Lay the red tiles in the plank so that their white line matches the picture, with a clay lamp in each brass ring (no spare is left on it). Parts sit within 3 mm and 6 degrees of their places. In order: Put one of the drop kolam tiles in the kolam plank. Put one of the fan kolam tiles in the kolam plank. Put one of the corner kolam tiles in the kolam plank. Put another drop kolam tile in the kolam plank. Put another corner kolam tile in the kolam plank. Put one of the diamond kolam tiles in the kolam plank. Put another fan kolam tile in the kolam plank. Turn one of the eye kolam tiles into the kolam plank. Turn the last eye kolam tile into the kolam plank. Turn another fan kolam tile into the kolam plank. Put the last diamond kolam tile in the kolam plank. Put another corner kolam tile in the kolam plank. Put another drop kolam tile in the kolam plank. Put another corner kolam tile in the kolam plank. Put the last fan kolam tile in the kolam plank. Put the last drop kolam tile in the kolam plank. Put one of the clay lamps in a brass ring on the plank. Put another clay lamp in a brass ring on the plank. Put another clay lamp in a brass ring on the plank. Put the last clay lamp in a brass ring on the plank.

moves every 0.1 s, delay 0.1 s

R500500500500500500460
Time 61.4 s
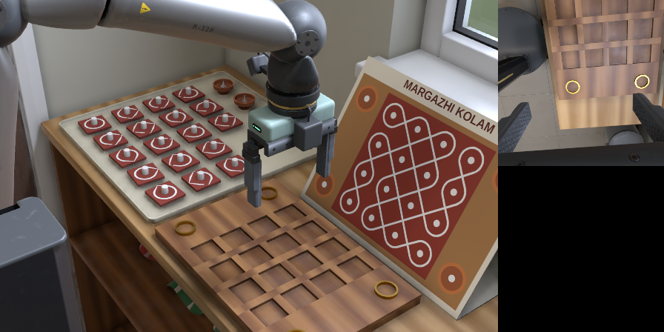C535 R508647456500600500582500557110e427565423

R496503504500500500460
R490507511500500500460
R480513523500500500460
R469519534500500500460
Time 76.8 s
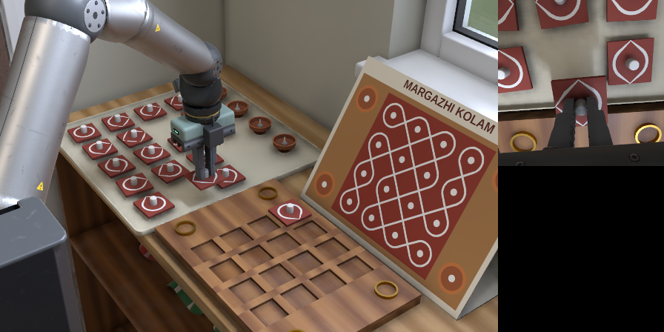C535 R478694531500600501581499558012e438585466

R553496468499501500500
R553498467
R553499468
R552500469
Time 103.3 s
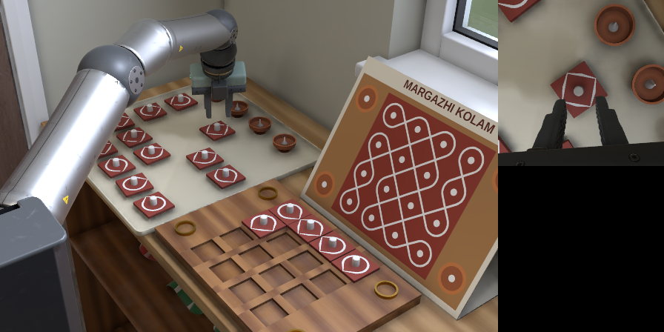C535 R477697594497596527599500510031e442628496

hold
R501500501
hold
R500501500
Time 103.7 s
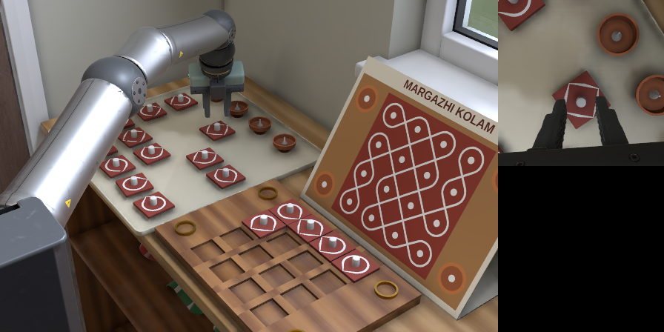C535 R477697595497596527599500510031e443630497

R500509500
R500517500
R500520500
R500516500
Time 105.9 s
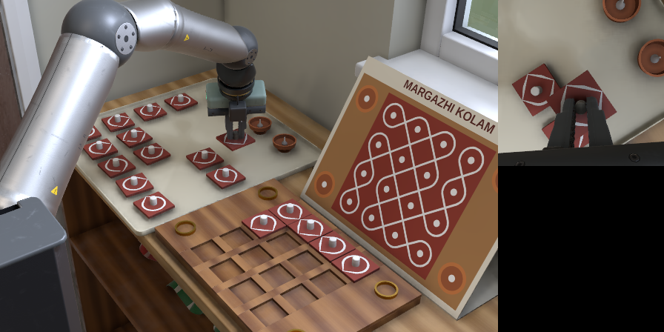C535 R490692557498596528600499509012e444595474

R521499434
R522500435
R521500435
R521499435
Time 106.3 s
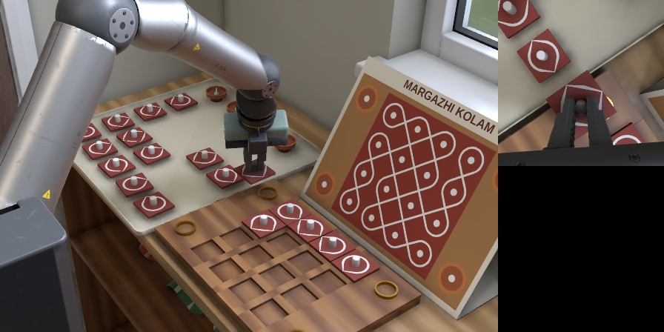C535 R499692528498596528600499509012e448584458

R521500436500501500500
R520503440
R518505447
R512507464
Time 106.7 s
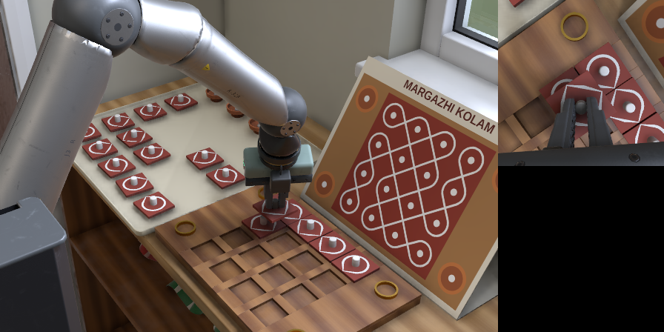C535 R507693501498596528600499508012e451579445

R506509480
R503506493
R501502498
hold
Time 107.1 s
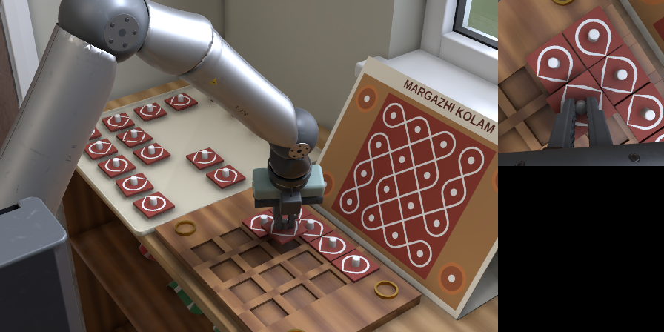C535 R509696496498596528600499509012e453579443

hold
R500508500500501501500
R500516500
R500516500
R500511500
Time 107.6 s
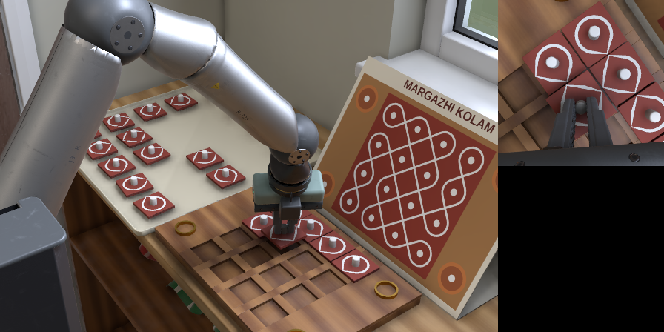C535 R509700496497596528600500508012e456581445

R500508500
R500505500500500500519
hold
hold
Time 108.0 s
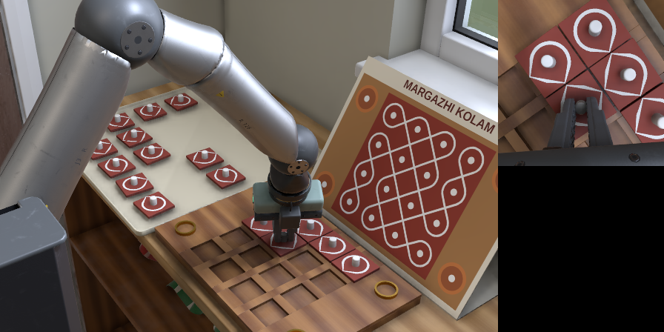C535 R509703496498596528600500508026e457582445

hold
R500500500
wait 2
R499491502
R496483507499499499500
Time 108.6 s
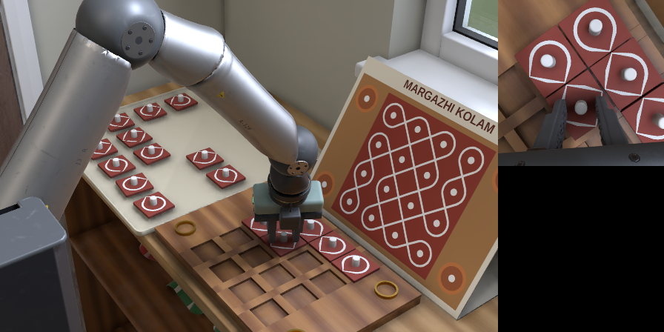C535 R509703496497596528600500508031e456582445

R488479522497495498500
R480482538495492498500
R474488549495491497500
R472496552495490497500
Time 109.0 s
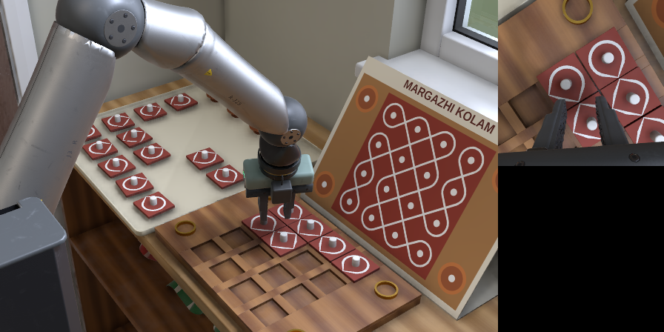C535 R503694508498597523599498516031e448581452

R471500553494489498500
R472501553494489498500
R472501553494489498500
R471501553494489498500
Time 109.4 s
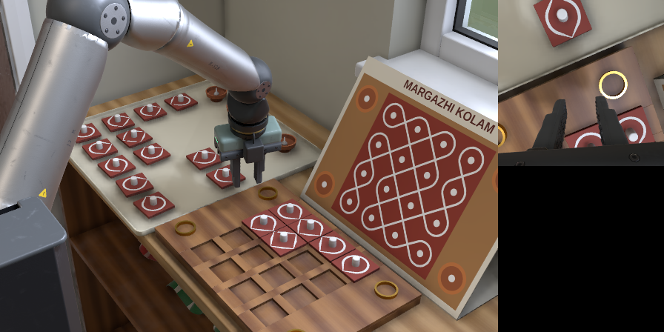C535 R490694532498599514595497532031e443588467

R471502553495490498500
R472502552495490498500
R474504549495490499500
R477506543495491499500
